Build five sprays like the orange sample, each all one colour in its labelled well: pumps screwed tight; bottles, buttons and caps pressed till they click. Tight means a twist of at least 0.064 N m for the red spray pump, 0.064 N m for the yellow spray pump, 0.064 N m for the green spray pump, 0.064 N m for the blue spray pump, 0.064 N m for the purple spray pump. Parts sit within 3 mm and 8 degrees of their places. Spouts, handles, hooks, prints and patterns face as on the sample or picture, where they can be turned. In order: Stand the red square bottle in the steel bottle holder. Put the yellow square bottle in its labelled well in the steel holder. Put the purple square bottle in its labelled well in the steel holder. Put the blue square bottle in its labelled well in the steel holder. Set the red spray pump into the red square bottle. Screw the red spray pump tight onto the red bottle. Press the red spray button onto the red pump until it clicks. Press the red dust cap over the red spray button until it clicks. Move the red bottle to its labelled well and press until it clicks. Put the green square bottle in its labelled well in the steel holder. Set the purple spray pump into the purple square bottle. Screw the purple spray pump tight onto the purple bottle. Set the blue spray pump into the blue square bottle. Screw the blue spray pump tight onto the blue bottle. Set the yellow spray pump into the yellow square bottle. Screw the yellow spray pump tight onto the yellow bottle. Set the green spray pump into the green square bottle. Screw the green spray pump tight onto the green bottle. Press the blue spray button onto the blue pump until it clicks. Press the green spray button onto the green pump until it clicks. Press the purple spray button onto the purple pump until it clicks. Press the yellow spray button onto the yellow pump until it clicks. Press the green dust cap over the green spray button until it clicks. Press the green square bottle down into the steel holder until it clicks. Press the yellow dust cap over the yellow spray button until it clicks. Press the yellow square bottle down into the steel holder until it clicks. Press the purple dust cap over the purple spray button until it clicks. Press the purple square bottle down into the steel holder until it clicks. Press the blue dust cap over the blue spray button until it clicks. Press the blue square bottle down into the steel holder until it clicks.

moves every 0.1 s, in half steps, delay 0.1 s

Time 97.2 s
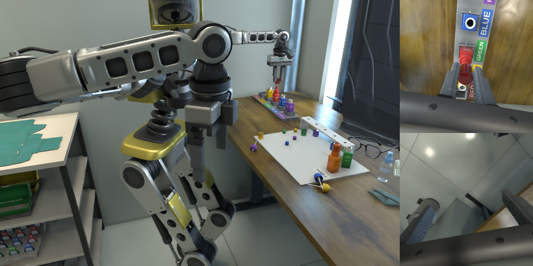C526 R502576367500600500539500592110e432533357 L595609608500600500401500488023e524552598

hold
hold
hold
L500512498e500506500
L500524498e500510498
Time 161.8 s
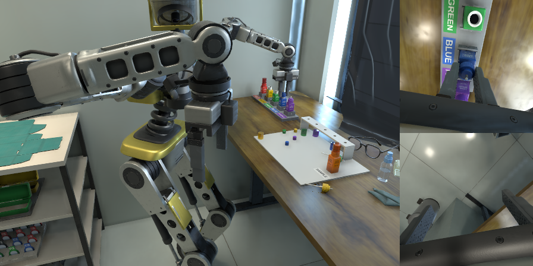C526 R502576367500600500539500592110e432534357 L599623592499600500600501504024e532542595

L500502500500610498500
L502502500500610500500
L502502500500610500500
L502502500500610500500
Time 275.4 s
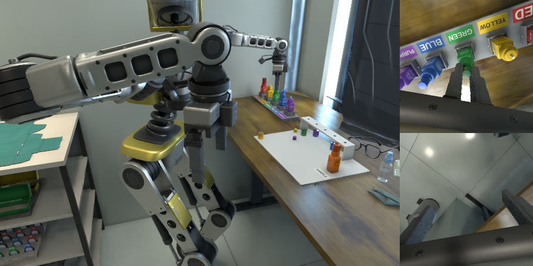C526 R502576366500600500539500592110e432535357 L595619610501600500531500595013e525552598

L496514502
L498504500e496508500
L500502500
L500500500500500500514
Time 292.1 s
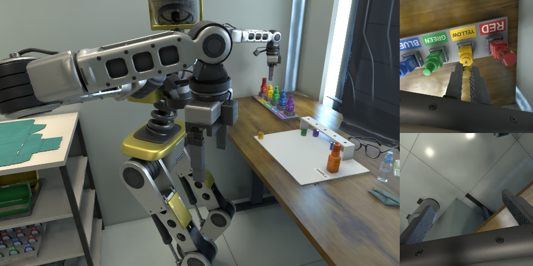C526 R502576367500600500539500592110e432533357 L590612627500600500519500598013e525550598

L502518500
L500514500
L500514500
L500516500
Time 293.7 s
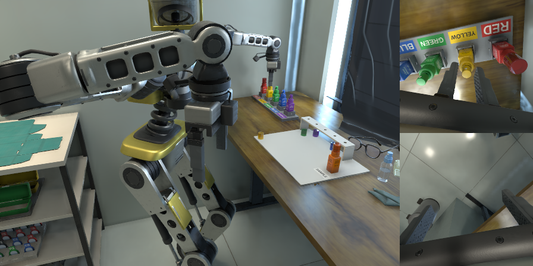C526 R502576367500600500539500592110e432534357 L591619627500600500519500598027e526551598

hold
L500494500500500500513
L500472498
L500450490
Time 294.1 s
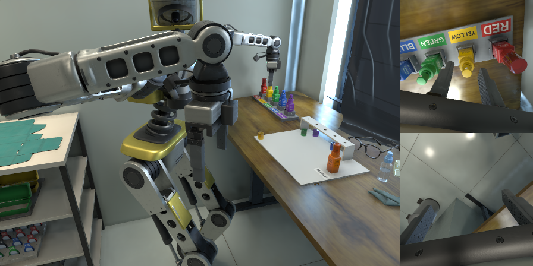C526 R502575367500600500539500592110e432534357 L591618627500600500519500598040e526551598

L503446458500496500500
L509454420500492500500
L511474394500490500500
L514494380500488500500e496506500
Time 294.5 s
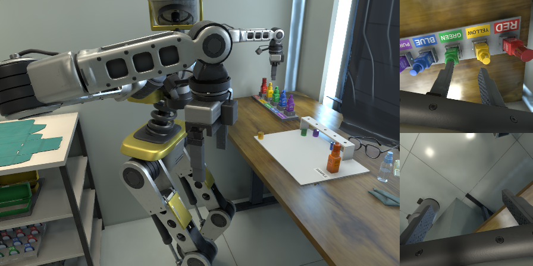C526 R502576367500600500539500592110e432534357 L592607615501600500516499599040e522550599

L514510376500488502500
L514516374498488502500
L512518374498488500500
L512518374498488500500
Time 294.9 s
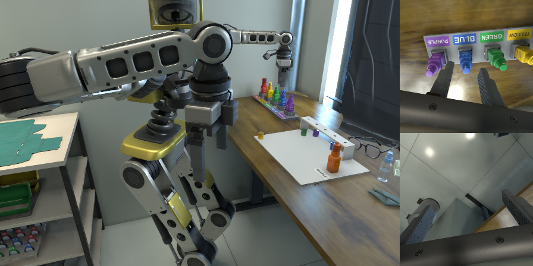C526 R502576367500600500539500592110e432533357 L595609588500600501507499600040e523550598

L514518376498488500500
L514518376498488500500
L514516376498488500500
L512518376500488500500
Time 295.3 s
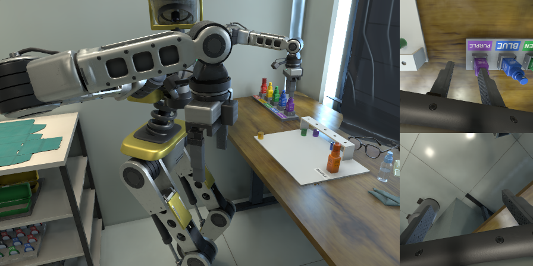C526 R502576367500600500539500592110e432533357 L598613561500600501498499600040e533548595

L512520376500488500500
L514522380498488500500
Re502500500 L511528392498488500500e574492446
L511534408498490500500
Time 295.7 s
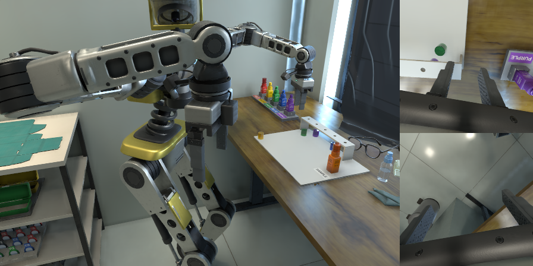C526 R502576367500600500539500592110e432533357 L601617534500600500489500599040e550547586

L508536438
L503538466500496500500
L500524486
hold
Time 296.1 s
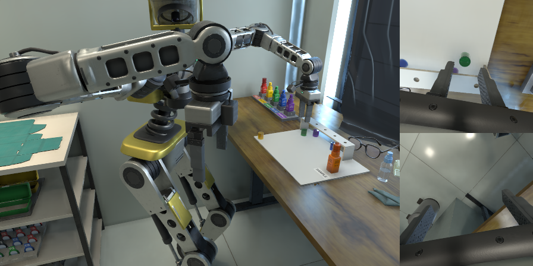C526 R502576367500600500539500592110e432533357 L602625523500600501484499599040e560547577

hold
hold
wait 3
L502498502
hold
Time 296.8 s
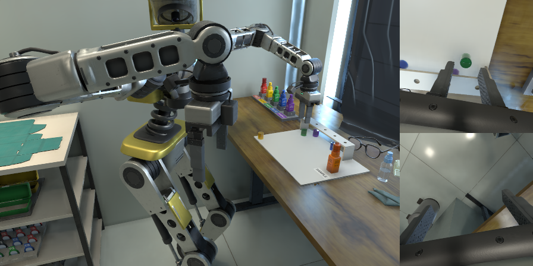C526 R502576367500600500539500592110e432533357 L602625522500600500484500599040e560548577

L500500500
hold
hold
L502518500500488500500
L502538500500476500500
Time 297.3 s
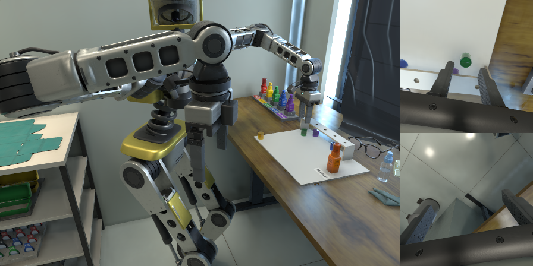C526 R502576367500600500539500592110e432533357 L602625523500600500483500599040e560548577

L502548500500476500500
L502550500500482500500
L502546500
L500536500
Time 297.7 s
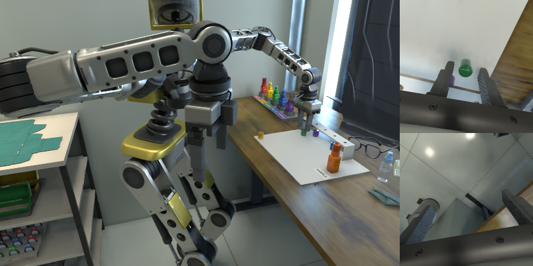C526 R502576367500600500539500592110e432533357 L603636523500600500468499595040e562551575

L500520500
hold
hold
L500500500500500500460
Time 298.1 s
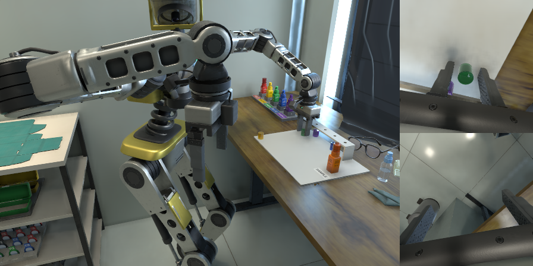C526 R502576367500600500539500592110e432533357 L603640523500600500468500595040e563552573

hold
hold
hold
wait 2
L480496493
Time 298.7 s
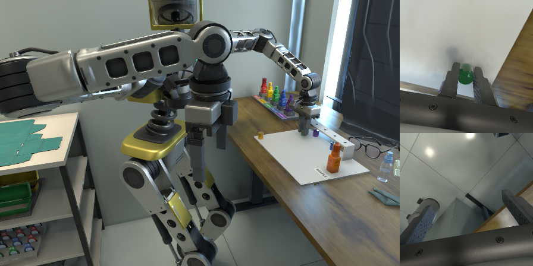C526 R502576367500600500539500592110e432533357 L603640523500600500468500595022e563552573

L464488491
L470468511
L485450540
L492442574
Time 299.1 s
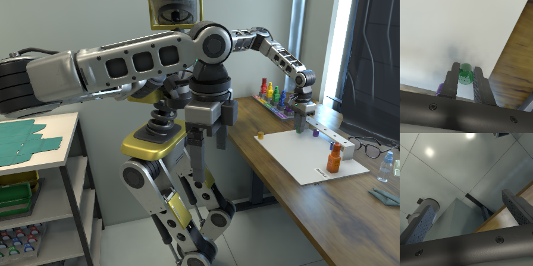C526 R502576367500600500539500592110e432533357 L597635524500600500468500595022e560551577

L495438600
L496438614500500500500
L496442618
L496444620
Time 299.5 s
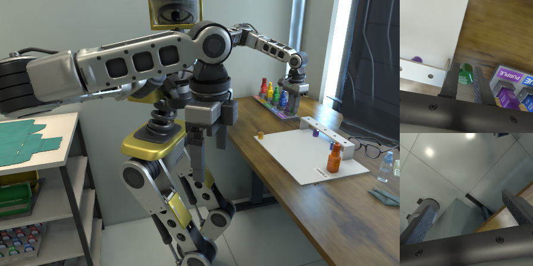C526 R502576367500600500539500592110e432533357 L596621546500600500468500595022e545548589

L496446620
L496450622e437510522
L498456624e450514514
L496470626e462512511
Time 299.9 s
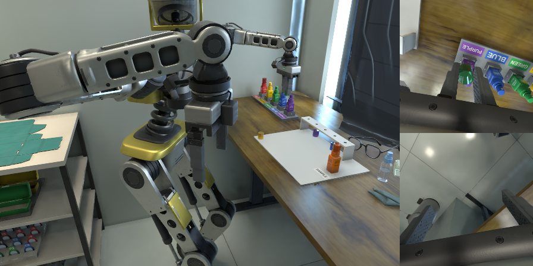C526 R502576367500600500539500592110e432534357 L595610572500600500468500595022e529549597

L496484628e472506507
L496498622e484506503
L499506608
L499512582
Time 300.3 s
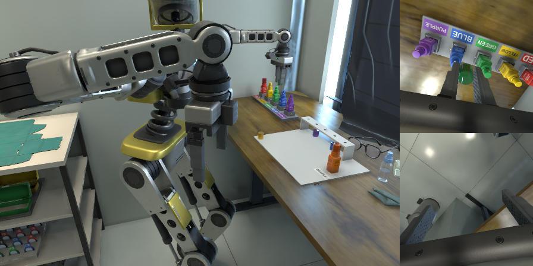C526 R502575367500600500539500592110e432533357 L594607599500600499468501595022e522551598

L500514556
L501510528
hold
L500500500
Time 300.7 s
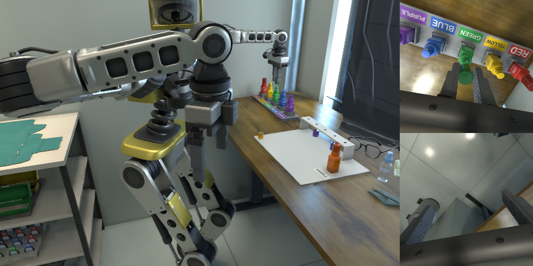C526 R502576367500600500539500592110e432533357 L594609610500600500468500595022e522551598

hold
L500502500
L500512500
L502524498
L502526498
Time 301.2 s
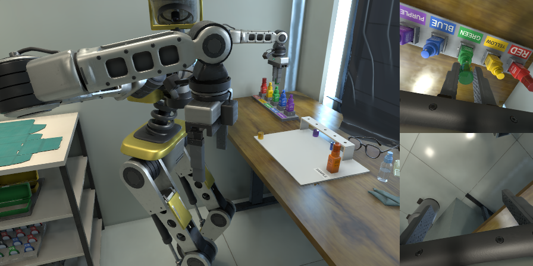C526 R502576367500600500539500592110e432533357 L593610610500600500468500595022e522551598

L500524500
L500524500
L500524500
L498520502
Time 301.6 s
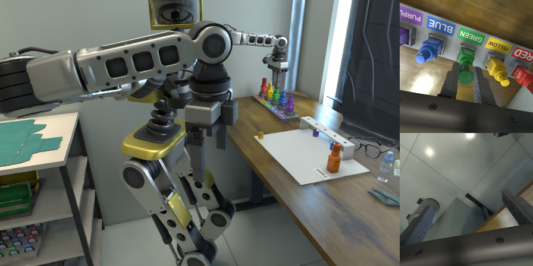C526 R502576367500600500539500592110e432533357 L594616609500600500468500595022e523550598

L498518504
L498522506
L498524506
L498524506
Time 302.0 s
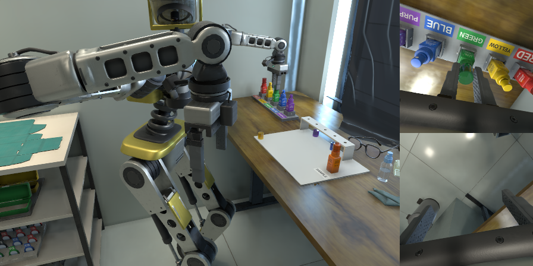C526 R502576366500600500539500592110e432533357 L594619609501600500468500595022e524550598

hold
hold
L500512504
L500504500
L500502500
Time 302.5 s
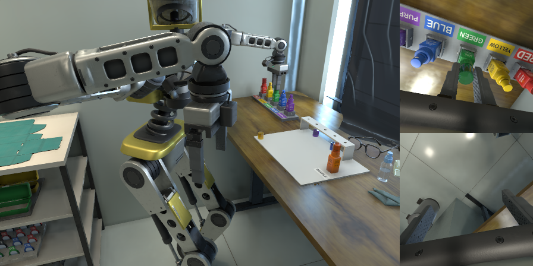C526 R502576366500600500539500592110e432533357 L594619609501600500468500595022e524550598

L500502500500500500522
hold
hold
hold
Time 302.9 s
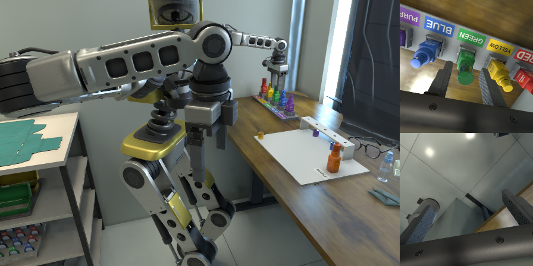C526 R502576367500600500539500592110e432533357 L594619609500600500468500595044e524550598

L502502500
L504520500500506500500
L504540502500512500500
L504550502500512500500
L504546502500510500500
